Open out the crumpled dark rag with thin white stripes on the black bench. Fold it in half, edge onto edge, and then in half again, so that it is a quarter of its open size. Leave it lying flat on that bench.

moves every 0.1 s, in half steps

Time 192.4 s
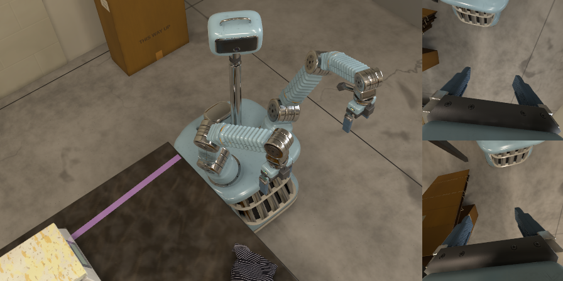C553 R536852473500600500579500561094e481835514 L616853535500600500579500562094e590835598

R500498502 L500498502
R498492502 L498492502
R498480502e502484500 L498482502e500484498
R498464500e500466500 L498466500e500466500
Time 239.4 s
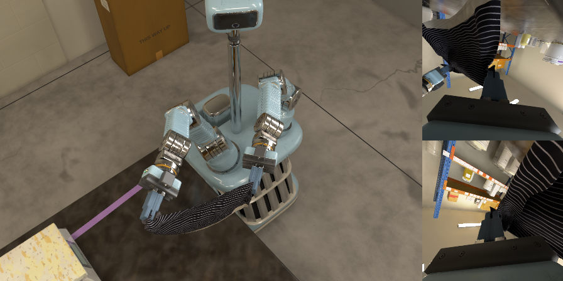C553 R445762395473499404573565479003e461809516 L513790429472500404596500472002e539820559

R502496504509496536500
R500496502509496538500
R500496504509496538500
R502496502511496536500
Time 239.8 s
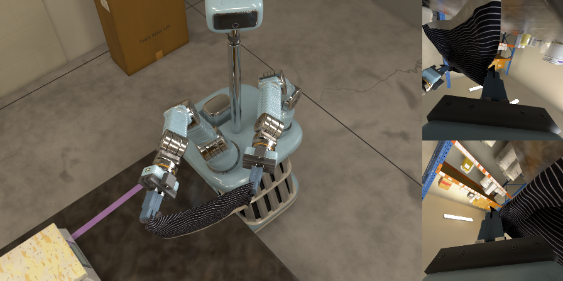C553 R445762395476499403554583486003e460809516 L513790429472500404596500472002e539820559

R502496504511496536500
R502496502511496536500
R500496504509496538500
R500496502509496538500
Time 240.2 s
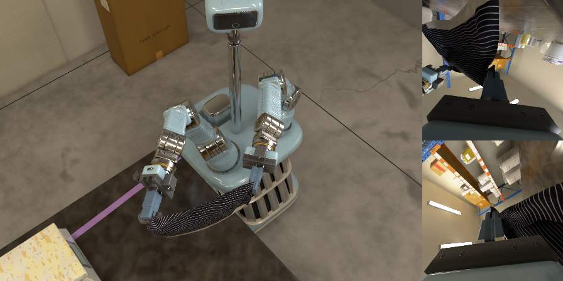C553 R445762395479501402532594494003e460809516 L513790429472500404596500472002e539819559

R500496504509496536500
R502498502511496536500
R502496504511496536500
R500496504509496534500
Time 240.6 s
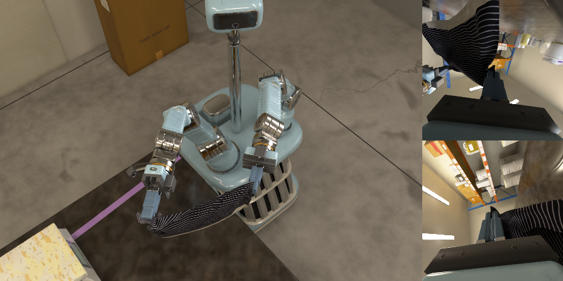C553 R446762395481503402508600501003e460810515 L513790429472500404596500472002e539819559

R500496504505498524500
hold
hold
R500496504500498500500
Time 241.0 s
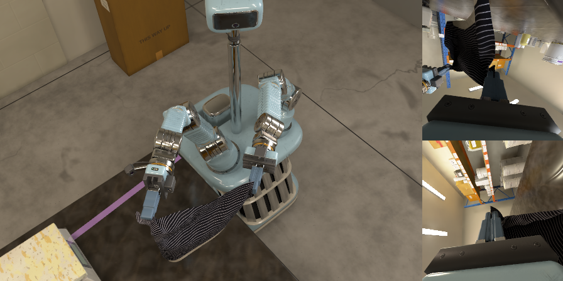C553 R446762395482503402500600503003e460810515 L513790429472500404596500472002e539819559

R500496504
hold
hold
hold
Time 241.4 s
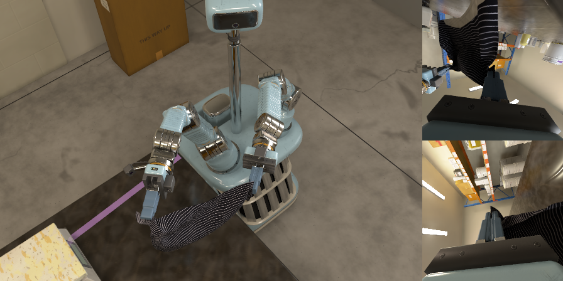C553 R445762395483503402500600503003e460810515 L513790429472500404596500472002e539819559

hold
R504494506
hold
hold
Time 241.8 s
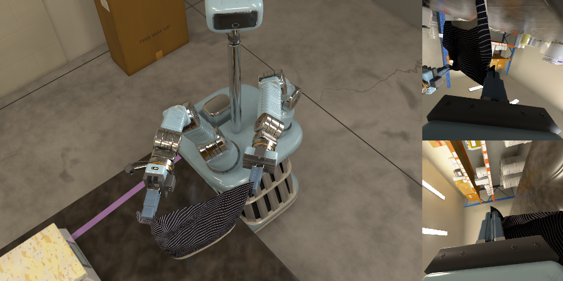C553 R446762395483503402500600503003e460810515 L513790429472500404596500472002e539819559

hold
hold
hold
hold
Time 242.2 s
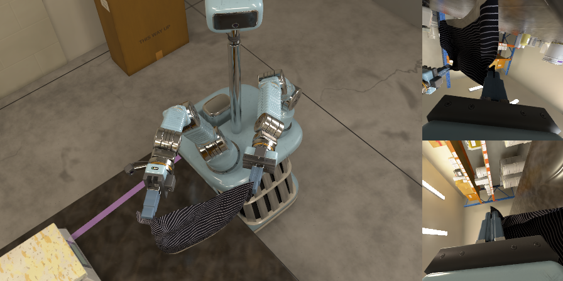C553 R446762395483503402500600503003e460810515 L513790429472500404596500472002e539819559

hold
hold
hold
hold
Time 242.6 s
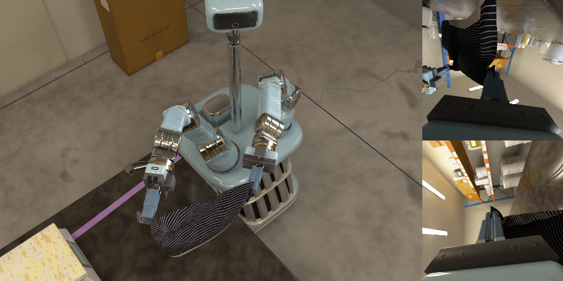C553 R446762395483503402500600503003e460810515 L513790429472500404596500472002e539819559

hold
hold
hold
hold
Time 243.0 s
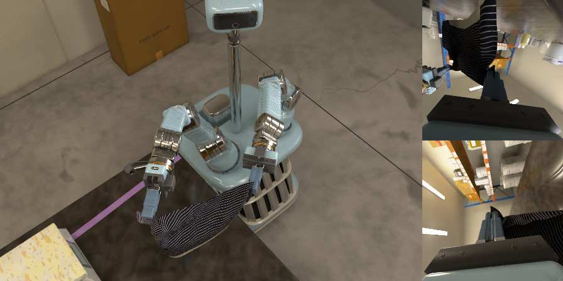C553 R446762395483503402500600503003e460810515 L513790429472500404596500472002e539819559

hold
hold
hold
hold
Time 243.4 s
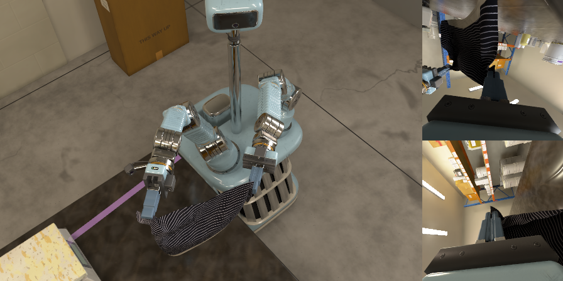C553 R446762395483503402500600503003e460810515 L513790429472500404596500472002e539819559

hold
R494500500502496514500
R486506496503494528500
R480510495505492538500
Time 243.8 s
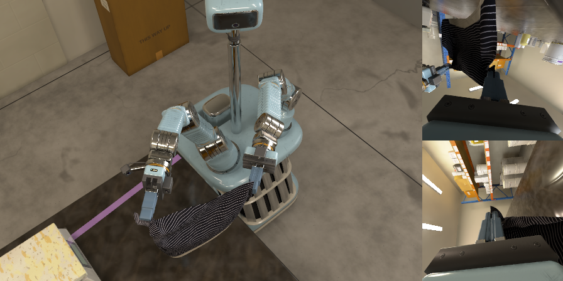C553 R444763394485503401489599505003e460810515 L513790429472500404596500472002e539819559

R482508495505492538500
R484508495505490538500
R484508493505490538500
R482510493505492538500
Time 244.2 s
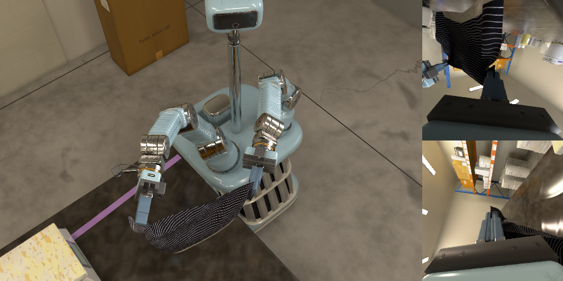C553 R441765392491503401463593507003e458810515 L513790429472500404596500472002e539819559

R482508495503492536500
R490504498501494524500
hold
hold
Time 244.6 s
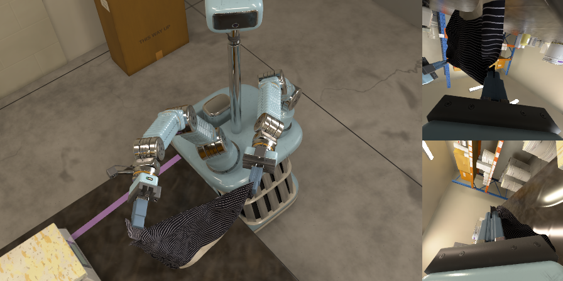C553 R439767392493504400451587506003e458811514 L513790429472500404596500472002e539819559

hold
hold
hold
hold
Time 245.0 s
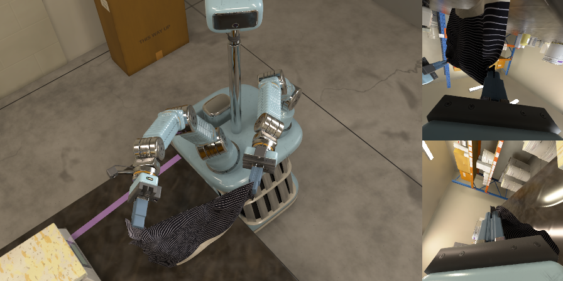C553 R439767392493504400451587506003e458811514 L513790429472500404596500472002e539819559

hold
hold
hold
hold
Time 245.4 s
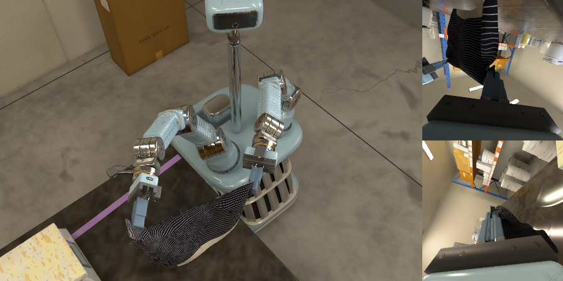C553 R439767392493504400451587506003e458811514 L513790429472500404596500472002e539819559

hold
hold
hold
hold
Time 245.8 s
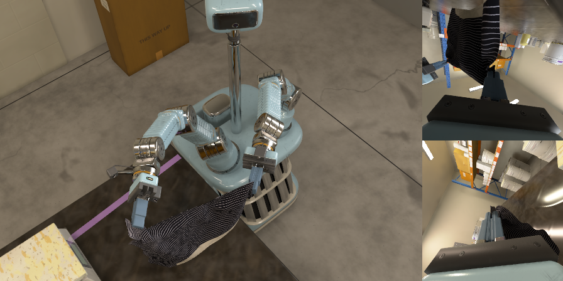C553 R439767392493504400451587506003e458811514 L513790429472500404596500472002e539819559

hold
hold
hold
hold
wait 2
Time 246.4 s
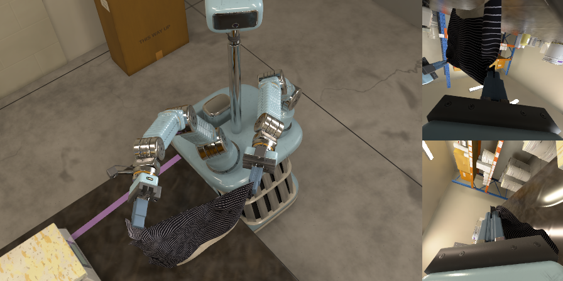C553 R439767392493504400451587506003e458811514 L513790429472500404596500472002e539819559

hold
R472530501502508490500 L480524495502502498500
R446562500505514480500 L458552487506504498500
R428580504505518472500 L443568482508504496500
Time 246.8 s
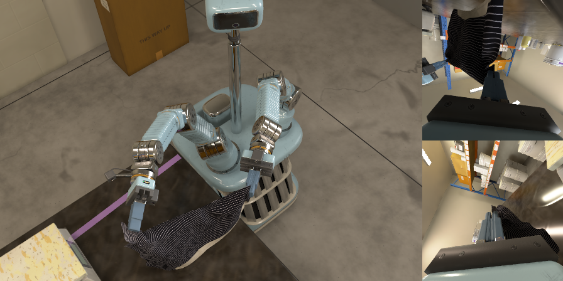C553 R434773391489506401457590510003e457810517 L509794427471502404596500471002e538821558

R432576508507518470500 L446562486508504498500
R439566514509518468500 L454550496508504498500
R445560518509516468500 L458540503506506498500
R449550526509516466500 L462532511506506498500e478506503
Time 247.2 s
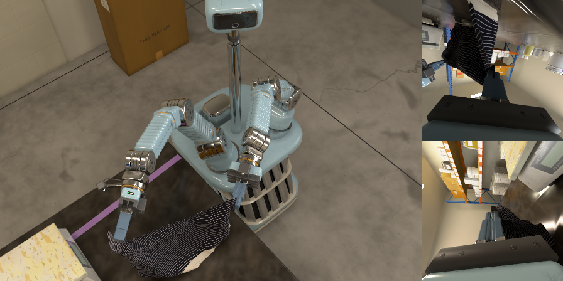C553 R422787393480514403478596518003e455809521 L499806425468508406595500468002e534823556

R453546532511514466500 L465528515506504498500e480504507
R457544535511514464500 L467522519504504498500e484500511
R459544535511512464500 L469518519504506498500e490498510
R461542535511512464500 L471518519504506498500e490496510
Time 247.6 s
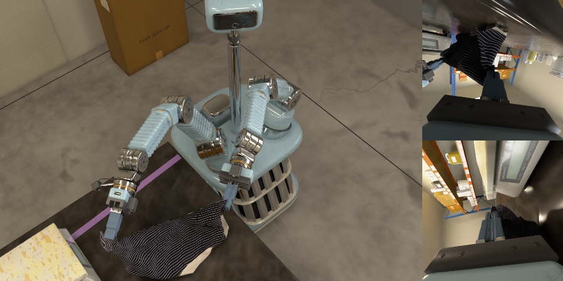C553 R413797399476526406503597526003e454809524 L493811428465511407594500465002e531823558

R459542535511512464500 L469520519504506498500e488498510
R459540535509514464500 L467520519504504498500e490498510
R461540537509514464500 L471518519504504498500e490498508
R463536537507514464500 L471516519504504498500e492498508
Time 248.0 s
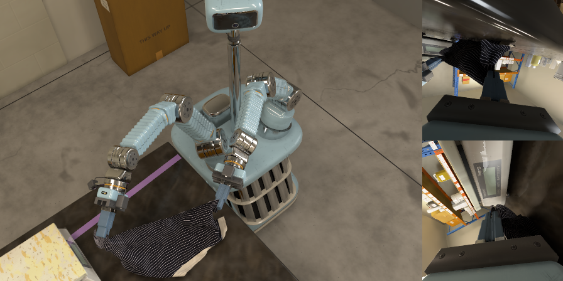C553 R405806405476538411529591530003e454808526 L486816431462514409592499462002e529822561

R465534539507516466500 L473516519504506498500e492498508
R467530541507518466500 L475514519504506498500e492498508
R469526543505518466500 L477512519504506498500e494498508
R471524543505520466500 L477512521504504498500
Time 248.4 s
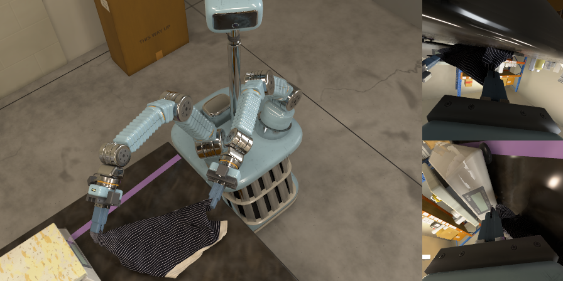C553 R398813413476547415553580529003e453808528 L481819434459518411591499458002e528821563

R471524543503522468500 L477512521504504498500
R472520545503522468500 L477510521502504498500
R474516547503522468500 L479510519502504500500
R476514549503524468500 L479508519502504500500
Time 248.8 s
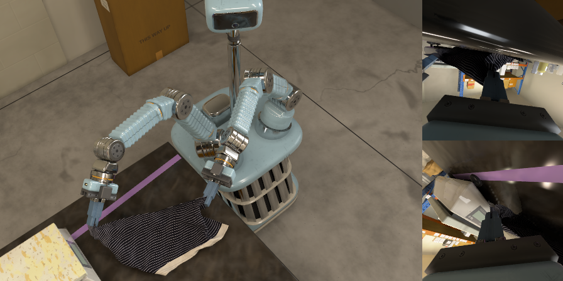C553 R392818421475554420573565522003e453808530 L477822437457520412590499456002e527820565

R476516547501524470500 L481508521504506498500
R476516547501524470500 L481506521
R476514547501524468500 L483506521502506498500
R476514547503524468500 L481506521
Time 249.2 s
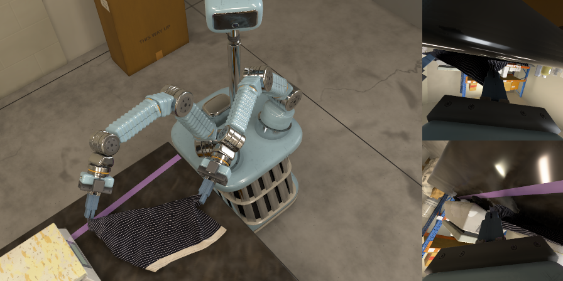C553 R388821430475560424587548509003e453807533 L473824441454522414588499453002e527819567

R476514547503524468500 L483506519502504500500
R478516547503524470500 L481508521504504498500
R478514545501522472500 L483508519504504498500
R487508532501516480500
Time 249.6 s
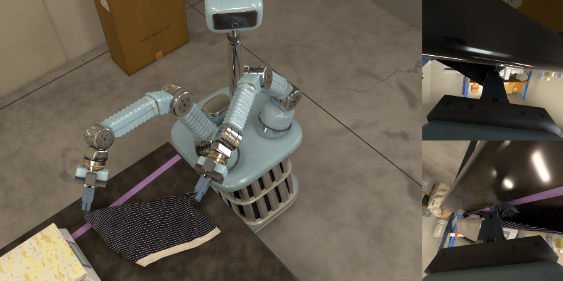C553 R383825439476566429596529495003e453807534 L469826445452524416587499451002e526819569

L496498508500502500500
hold
L502496502
hold
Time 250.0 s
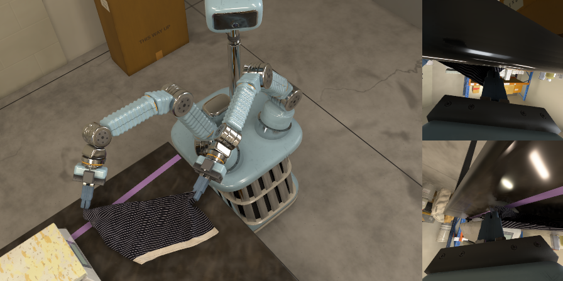C553 R383826440477568430596525492003e453807534 L469826445451524416586499450002e526818569

hold
hold
R502480498498492512500
R504464494497484524500
R506452490497478532500
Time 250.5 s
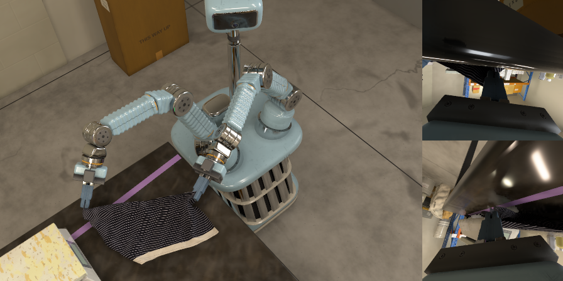C553 R383823440475565428595532497003e453807535 L469826445452524416587499450002e526818569

R506452490497478534500
R506450490495478534500
R508452492495478532500
R508452490495478532500
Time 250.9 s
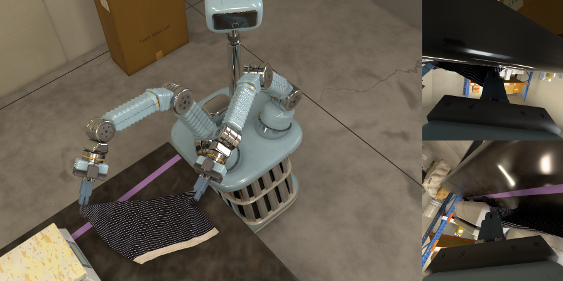C553 R384814437473558423585552509003e453807536 L469826445452524416587499450002e526818569

R510452490495480532500
R512450488495480532500
R516450487495480532500
R519452483495480532500
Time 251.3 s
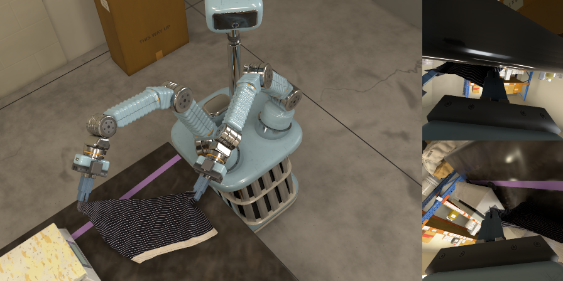C553 R386805435473550418570569519003e453807537 L469826445452524416587499450002e526818569

R521450481495480534500
R525448479495482534500
R529448477495482534500
R531448475495482534500
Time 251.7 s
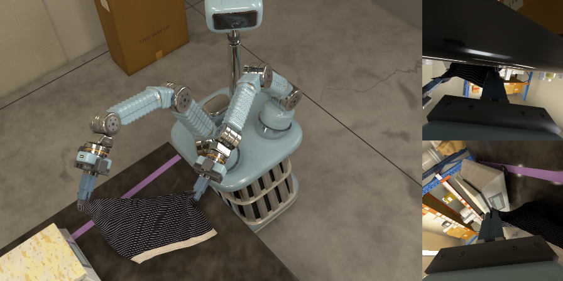C553 R391796430473541413549584524003e452807537 L469826445452524416587499450002e526818569

R533448471495482534500
R535446469493484534500
R537446469493484536500
R537448471493484536500
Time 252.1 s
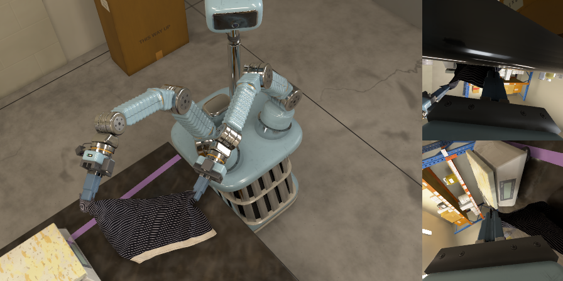C553 R398786424475532409525593526003e452807534 L469826445452524416587499450002e526818569

R537448471493484536500
R541450469493484534500
R543454467493486534500
R545456469493486536500
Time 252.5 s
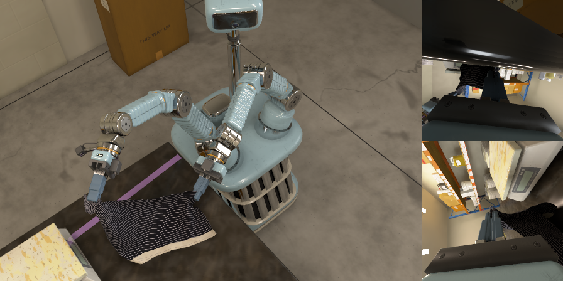C553 R405777417478523405500597523003e452808530 L469826445452524416587499450002e526818569

R545460469493486536500
R549462470493486536500
R551466470491488536500
R553466470491488536500
